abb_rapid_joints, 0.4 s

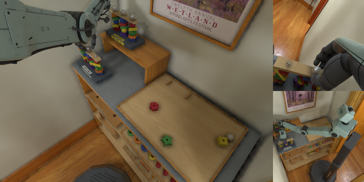R joints -17 56 36 35 -110 -114, 640 276 177, -2 2 -100, -75 67 3, 27, tips 19 33 148, 30 79 150, 8 79 150, -13 48 80. Torso joints 833. Base. Camera 55 -283 678, 59 25 -76, 39 -92 0
MoveAbsJ [-16.9,55.6,36.5,34.8,-110.3,-114.4], vmax, fine, tool0;
g_MoveTo 26.9;
Set_thumb [19.4,33.3,148.1];
Set_index [30.5,79.3,150.0];
Set_middle [8.1,79.3,149.5];
Set_ring [-13.3,48.3,79.7];
Set_torso [832.7];
Set_base [0.0,0.0,0.0];

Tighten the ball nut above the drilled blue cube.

MoveAbsJ [-16.0,50.8,46.1,37.3,-109.8,-104.0], vmax, fine, tool0;
g_MoveTo 18.5;
Set_thumb [19.4,36.6,148.2];
Set_index [30.5,74.8,150.0];
Set_middle [8.1,75.8,149.6];
Set_ring [-13.2,48.3,79.8];
